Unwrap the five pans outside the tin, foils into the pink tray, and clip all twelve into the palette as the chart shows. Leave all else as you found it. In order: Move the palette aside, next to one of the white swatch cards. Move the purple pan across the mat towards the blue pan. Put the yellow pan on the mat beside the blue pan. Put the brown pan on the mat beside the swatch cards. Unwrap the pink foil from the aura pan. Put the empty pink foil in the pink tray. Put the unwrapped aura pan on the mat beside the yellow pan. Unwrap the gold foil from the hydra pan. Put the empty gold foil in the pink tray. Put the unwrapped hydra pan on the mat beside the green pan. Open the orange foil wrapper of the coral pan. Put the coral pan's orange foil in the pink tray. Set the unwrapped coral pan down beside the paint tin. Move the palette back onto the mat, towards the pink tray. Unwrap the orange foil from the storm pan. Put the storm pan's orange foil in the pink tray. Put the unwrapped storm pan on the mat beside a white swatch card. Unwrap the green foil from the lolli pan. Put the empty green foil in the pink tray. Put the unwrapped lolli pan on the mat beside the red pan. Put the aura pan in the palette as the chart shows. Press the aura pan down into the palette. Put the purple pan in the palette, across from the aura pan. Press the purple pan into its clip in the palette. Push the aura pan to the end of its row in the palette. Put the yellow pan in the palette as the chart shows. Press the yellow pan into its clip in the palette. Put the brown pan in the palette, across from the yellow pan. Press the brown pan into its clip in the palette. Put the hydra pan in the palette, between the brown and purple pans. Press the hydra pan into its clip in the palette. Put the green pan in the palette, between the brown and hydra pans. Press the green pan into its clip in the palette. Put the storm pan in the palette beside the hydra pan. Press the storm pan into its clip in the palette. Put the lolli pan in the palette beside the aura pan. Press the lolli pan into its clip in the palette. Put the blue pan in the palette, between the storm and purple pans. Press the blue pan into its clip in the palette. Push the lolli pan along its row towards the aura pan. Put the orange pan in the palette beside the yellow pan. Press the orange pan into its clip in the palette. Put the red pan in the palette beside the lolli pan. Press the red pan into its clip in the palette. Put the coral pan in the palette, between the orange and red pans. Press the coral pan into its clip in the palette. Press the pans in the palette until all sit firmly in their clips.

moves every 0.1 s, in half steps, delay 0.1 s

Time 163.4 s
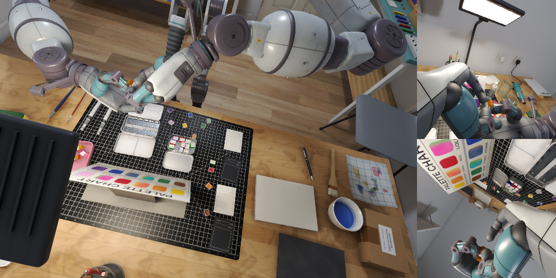C561 R474603336574436480562576482008t524538633i526578635m509554592e361618454 L470600336425564517522500598002t525458633i527427635m509444579e631576374

hold
R500496500498504501500
R501492497498506501500
R501492497
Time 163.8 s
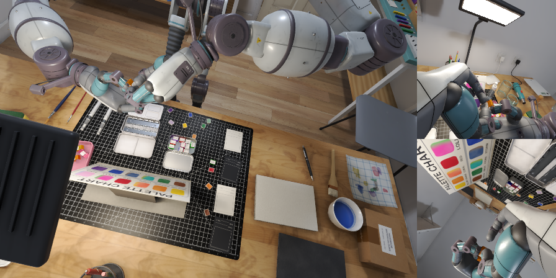C561 R473602336574436479561577480008t524538633i526578635m509554592e361618455 L470600336425564517522500598002t525458633i527427635m509444579e631576374

R502494499
R504498498
R504502498
R506506499
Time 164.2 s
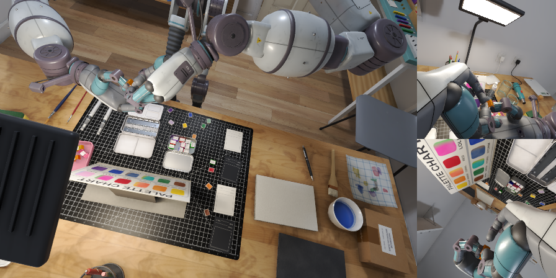C561 R474601335574436478561577479008t524538633i526578635m509554592e360618454 L470600336425564517522500598002t525458633i527427635m509444579e631576374

R508510498
R510512497
R511514496
R511516496t500499500
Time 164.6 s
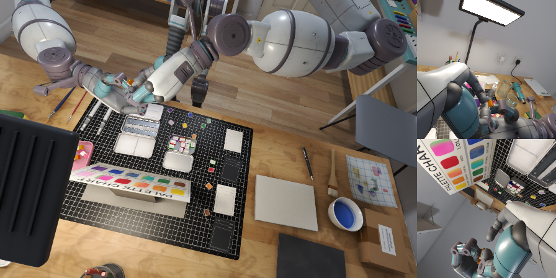C561 R476603335573436478561577479008t524538633i526578635m509554592e362619454 L470600336425564517522500598002t525458633i527427635m509444579e631576374

R511516496
R511512496
R510508497
R500504500
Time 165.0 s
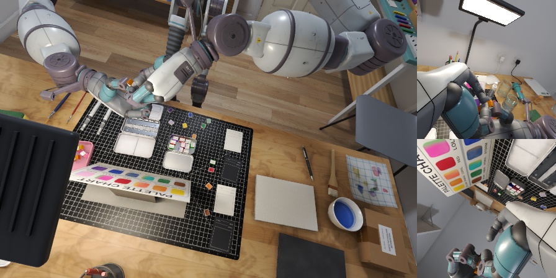C561 R478606334573436478561577479009t524537633i526578635m509554592e364621453 L470600336425564517522500598002t525458633i527427635m509444579e631576374

R489500504t500501500e489488504
R481488506e482480508
R477474508e480478509
R476470511e479480512
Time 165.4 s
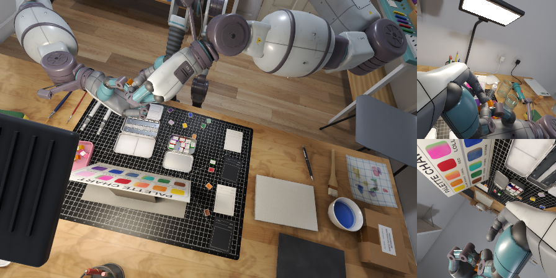C561 R476605335573436478561577479008t524538633i526578635m509554592e362620454 L470600336425564517522500598002t525458633i527427635m509444579e631576374

R478472510e480482513
R489480506e489490506
R501488502500500500500e497496499
R508494498
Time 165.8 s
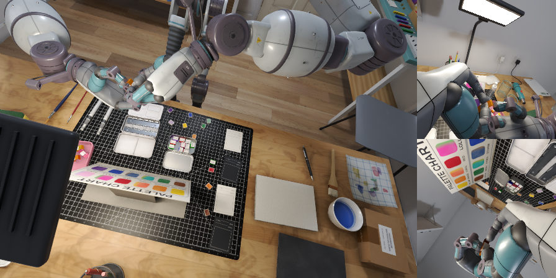C561 R472600337574436478561577479008t524538633i526578635m509554592e359616455 L470600336425564517522500598002t525458633i527427635m509444579e631576374

R510494497
R508494498
R505494497
R502496499
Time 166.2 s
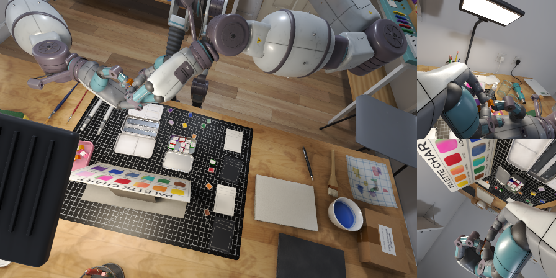C561 R474599336574436478561577479008t524538633i526578635m509554592e359616454 L470600336425564517522500598002t525458633i527427635m509444579e631576374

hold
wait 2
Rt500503500i501496500
Rt500505500i501495500
Ri501495500
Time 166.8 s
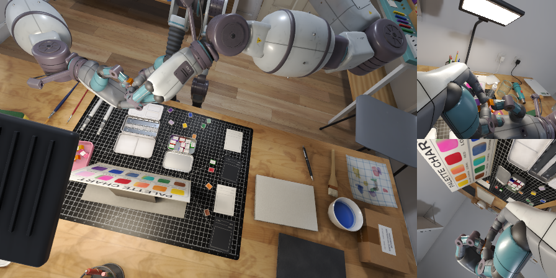C561 R474598336574436478561577479006t524539633i527577636m509554592e359616454 L470600336425564517522500598002t525458633i527427635m509444579e631576374

Rt500503500i500501500
Rt500499499i500498499
Rt500502498i500495497m500500498
Rt501504497i501492496m500499496
Rt501505498
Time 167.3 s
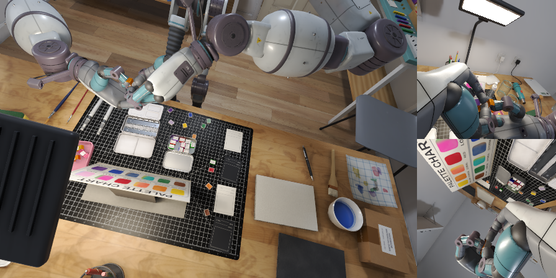C561 R474598336574436478561577479003t524541633i526575636m509554592e359616454 L470600336425564517522500598002t525458633i527428635m509444579e630576374

Rt501506498i502492497m500500496
R496502500i501492497m500500496
R494506501m500500496
R490508503m500500496
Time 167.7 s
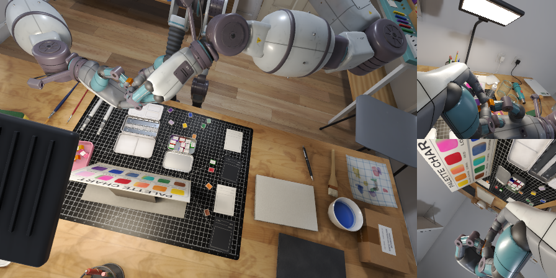C561 R474599336574436478561577479002t524541633i527574636m509554587e359616454 L470600336425564517522500598002t525458633i527428635m509444579e630576374

R489510504m500500496
R484514504
R487514505m500501497
hold
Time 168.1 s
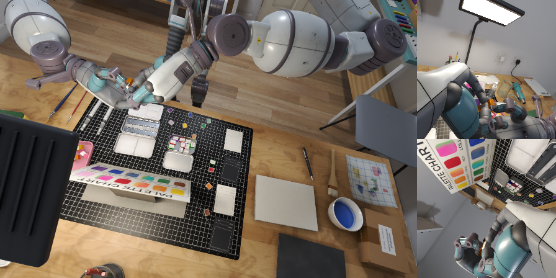C561 R471601337574436478561577479002t524541633i527574636m509554582e359616456 L470600336425564517522500598002t525458633i527428635m509444579e631576374

hold
Rm500501498
hold
R496504505 L504496498499502498500
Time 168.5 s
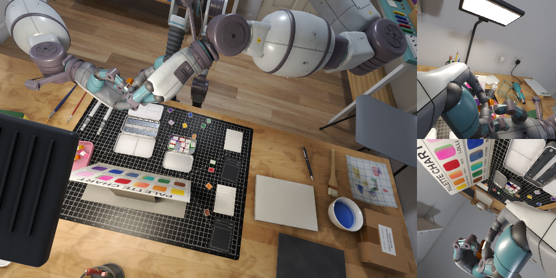C561 R471602337574436478561577479003t524541633i527574636m509555579e359617457 L470600336425564517522500598002t525458633i527428635m509444579e631576374

R488512511 L510490492497506495500
R490518528 L502498487494512489500
R502516549 L480520481490518485500
R511514560 L458540478486522483500
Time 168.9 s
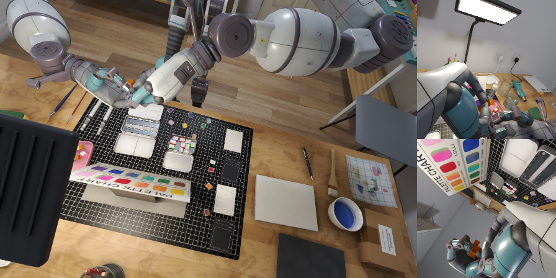C561 R469604341574436478561577479003t524541633i527574636m509556578e358617460 L471600334429568519528502596002t525458633i527428635m509444579e631573373

R511512560 L446552473483524482500
R510510552 L442556470482526480500e434488450
R510508538 L442556470481526478500
R505506522 L444554469481526478500
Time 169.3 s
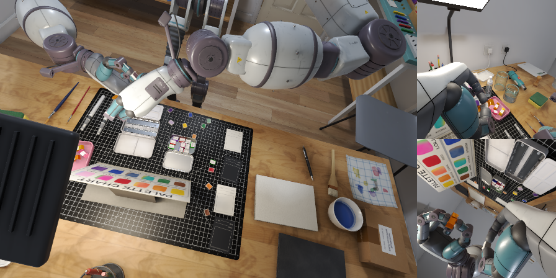C561 R471606353573436477561577479003t524541633i527574636m509556578e356617470 L460612329443579522545508589002t525458633i527428635m509444579e619572364

L443556472481526478500t502492497i501510494
L443558472481526478500
R500500500 L442556473479526479500e419486460
L442558473479526479500e415484462
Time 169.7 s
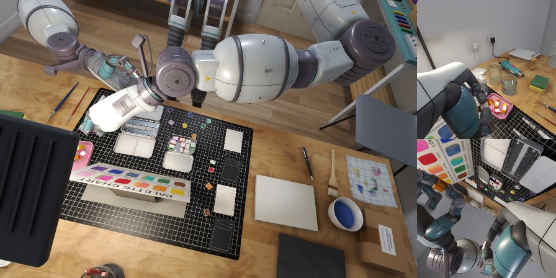C561 R472607354573436478561577479003t524541633i527574636m509556578e356617472 L449624323460589520563511577002t526458633i527428635m509444579e604570355

L443554472479526479500
L443558472481526478500
L442556473481526478500
L443558475481526478500
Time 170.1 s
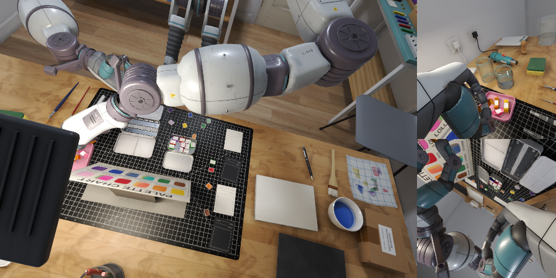C561 R472607355573436478561577479003t524541633i527574636m509556578e356617472 L438636317477596513578510562002t526458633i527428635m509444579e586567347

L443556475480526481500e405490481
L451554477481522483500
L462552485484518484500
L477548492487514489500
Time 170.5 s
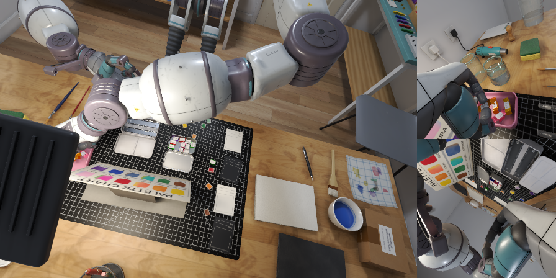C561 R472607355573436478561577479003t524541633i527574636m509556578e356617472 L428648312492600504589505546002t526458633i527428635m509444579e567565344

L491542496490510494500
L499528498495506498500
L500514500
hold
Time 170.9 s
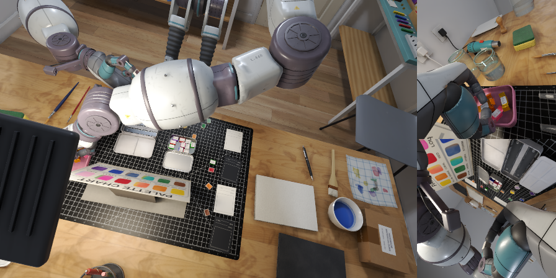C561 R472607355573436478561577479003t524541633i527574636m509556578e356617472 L426656311497600499592504539002t526458633i527428635m509444579e560568344

hold
hold
Lt500496499i501505498
Lt499500500i500501500
Lt500501500i500499500
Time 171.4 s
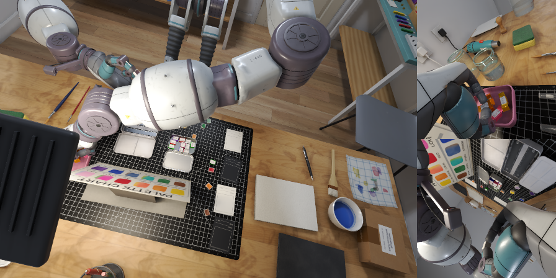C561 R472607355573436478561577479003t524541633i527574636m509556578e355617472 L425656311496600499592504539002t526458633i527428635m509444579e560569344

hold
Lt501501499i500499499
Li500499500
Lt500505500i499494500m500500501
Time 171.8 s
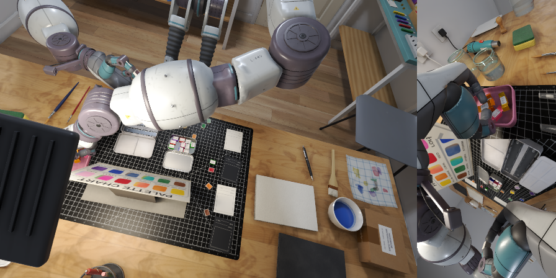C561 R472607355573436478561577479003t524541633i527574636m509556578e356617472 L425656311496600499592504540005t526460633i527426635m509444579e560569344

Lt499505500i499493500m500501506
Lt498503500i499495500m500500507
Lt499500500m500500507
L502490499501498502500m500500507
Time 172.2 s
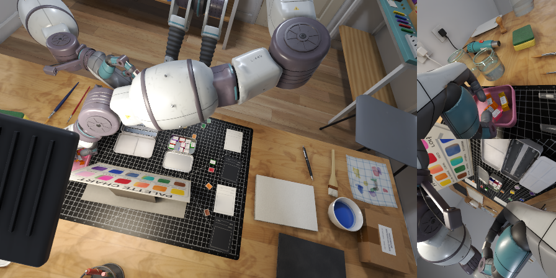C561 R472607355573436478561577479003t524541633i527574636m509556578e356617472 L426656311496600499592504540012t525465633i526420635m509445584e560569344

L502472499504496503500m500501506e505484497
L510456501507490505500m500501505e521478497
L521448509512486509500e541484500
L539450517515480515500e566494504
